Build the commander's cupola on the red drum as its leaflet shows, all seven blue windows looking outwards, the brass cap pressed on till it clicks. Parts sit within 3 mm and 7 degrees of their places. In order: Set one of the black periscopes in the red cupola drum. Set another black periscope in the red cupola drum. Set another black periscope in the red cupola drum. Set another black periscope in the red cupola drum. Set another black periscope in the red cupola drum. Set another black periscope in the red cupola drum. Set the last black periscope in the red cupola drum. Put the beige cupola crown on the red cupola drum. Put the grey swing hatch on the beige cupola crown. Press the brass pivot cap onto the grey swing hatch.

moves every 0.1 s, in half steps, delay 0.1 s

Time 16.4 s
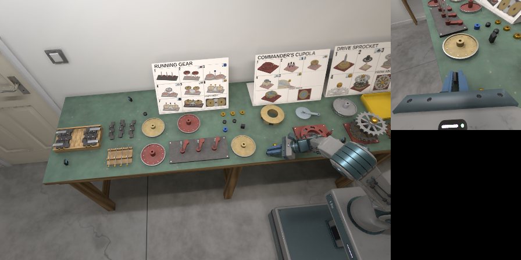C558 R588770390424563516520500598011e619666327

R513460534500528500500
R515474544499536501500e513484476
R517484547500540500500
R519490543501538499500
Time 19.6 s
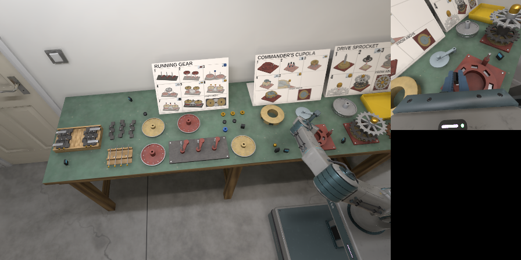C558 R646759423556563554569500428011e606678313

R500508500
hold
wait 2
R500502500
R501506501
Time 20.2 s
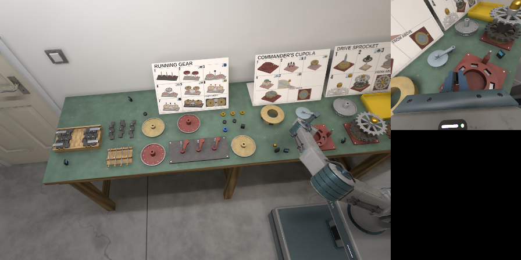C558 R646761423556563554569500428011e605680315

R501510501
R503512503
R503512503
R501510501
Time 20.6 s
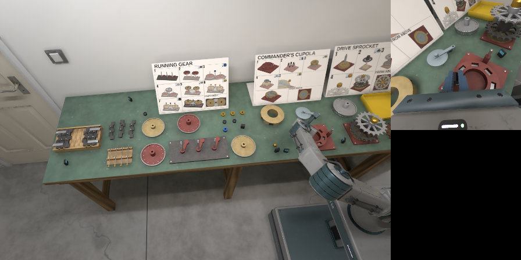C558 R647763423557563554569500428011e604681316

R500510500
R500508500
R500508500
R500506500
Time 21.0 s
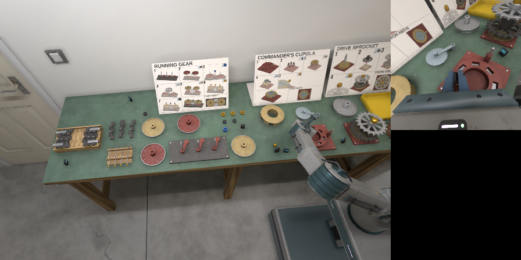C558 R647765423556563554569500428011e604683316

R500506500
R500506500
R501506501
R500508500
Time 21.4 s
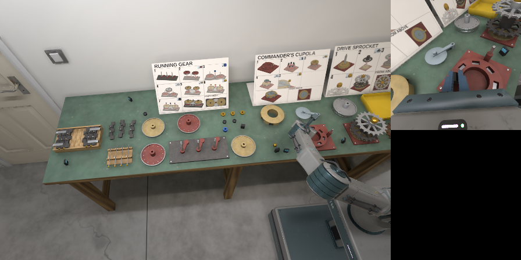C558 R647766423557563553569500428011e603683317

R500510500
R500508500
R500508500
R500508500
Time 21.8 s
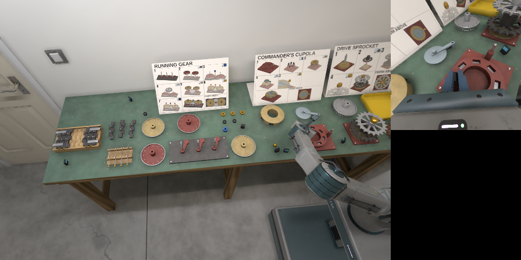C558 R647768423556563554569500428011e603685317

hold
hold
R500500500500500500500
hold
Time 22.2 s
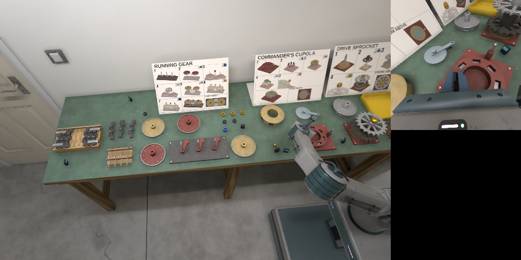C558 R647768423557562554569500428011e602685317

hold
hold
R500500500500500500510
R500500500500500500509
hold
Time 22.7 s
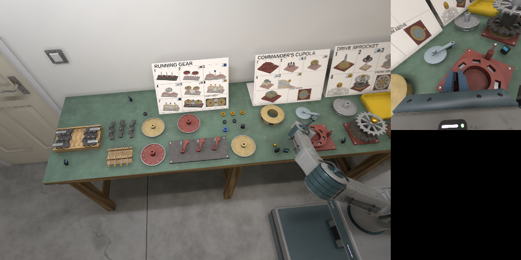C558 R647768423557563554569500428013e603685317

hold
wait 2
R500482500499500501500
R496464496499496501500
R479462473500486500500
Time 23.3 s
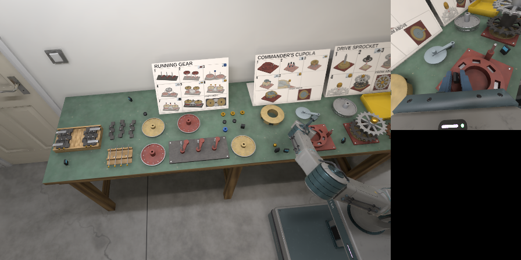C558 R647767423556563554569500428020e603684317

R459470445500476500500
R445484431500470500500
R443496427500466500500
R441504427500466500500
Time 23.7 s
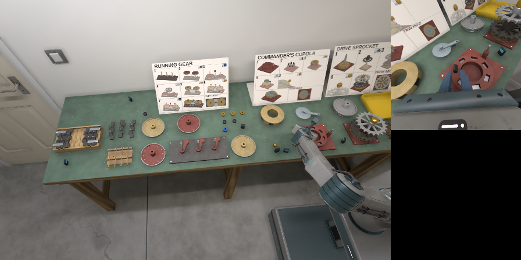C558 R639760413547563562580500440020e608676302

R441508424500466500500
R441512424500466500500
R441514424500466500500
R443514427500466500500
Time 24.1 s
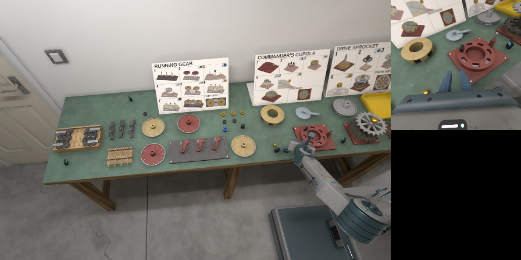C558 R626762397529563572593500463020e614674282

R448516434500470500500
R457514447499476501500
R470510463497482500500
R485506481
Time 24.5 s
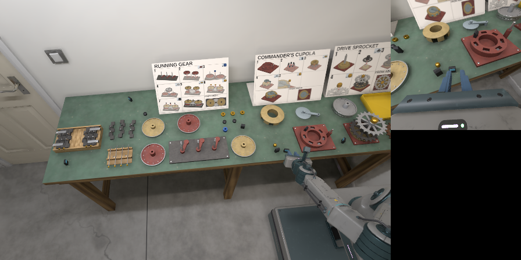C558 R615765382512563577599500484020e621675267

R494502494500498500500
hold
hold
hold
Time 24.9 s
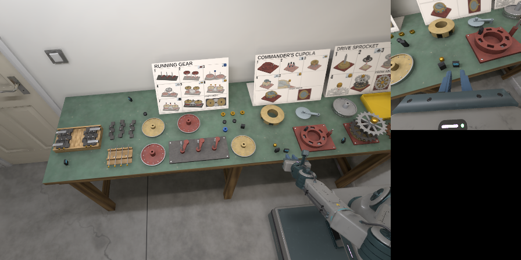C558 R613766379509564577599500488020e622675265

R504504518500502500516
R505508537501504499500
R503512550501504499500
R505516551500504500500
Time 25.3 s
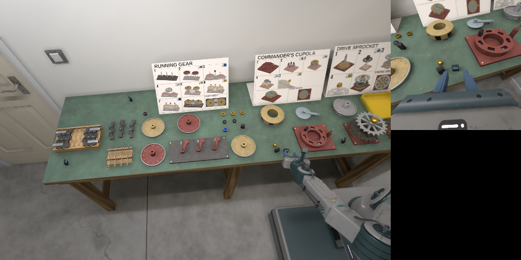C558 R613767385511563577599500486036e619676268

R506518544500504500500
R502520534500504500500
R501522521
R503524511
